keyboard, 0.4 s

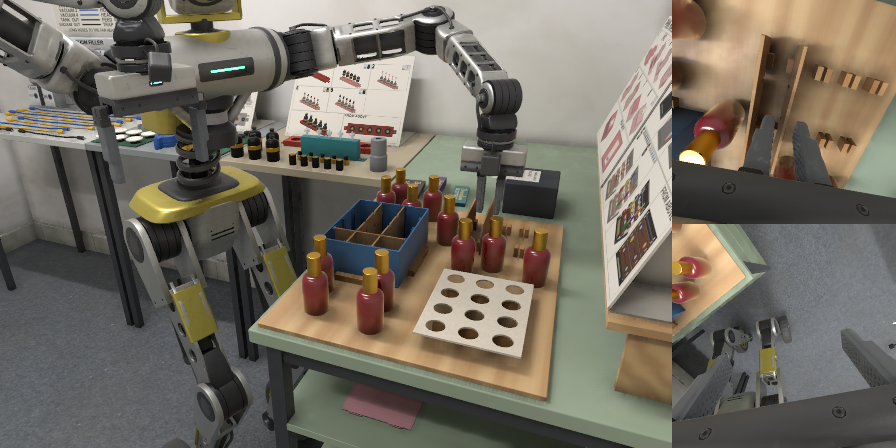R -240 208 662, 0 100 0, -72 0 -69, 110. L 284 393 915, 0 100 0, 91 0 -40, 20. Base. Camera 478, -1 42 91, 100 3 0

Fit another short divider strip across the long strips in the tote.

L> f19 w1 x20
